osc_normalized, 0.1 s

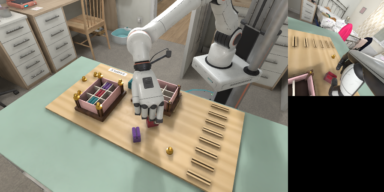R 659 325 75, 0 0 -100, 11 99 0, 19, tips 24 38 155, 24 95 156, 8 61 106, -14 57 94, -31 56 85. Camera 853 740 632, -25 -67 -70, -94 35 1

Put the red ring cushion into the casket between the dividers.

[0.004, 0.002, -0.017, -0.002, -0.005, 0.008, 0.72, 0.000, 0.000, 0.000, 0.000, 0.000, 0.000, 0.000, 0.000, 0.000, 0.000, 0.000, 0.000, 0.000, 0.000, 0.000]
